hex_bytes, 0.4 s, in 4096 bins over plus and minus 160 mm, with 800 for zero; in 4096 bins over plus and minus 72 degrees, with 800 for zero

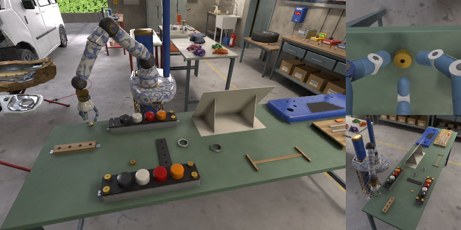R -488 667 896, -1 100 0, 94 1 -33, 39, tips 0 -28 147, 24 13 146, -24 14 146. Base. Camera 700, 1 57 82, 100 -1 0

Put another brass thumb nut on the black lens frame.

7FC8068C1800800800B9B800800800800800800800800800800800800
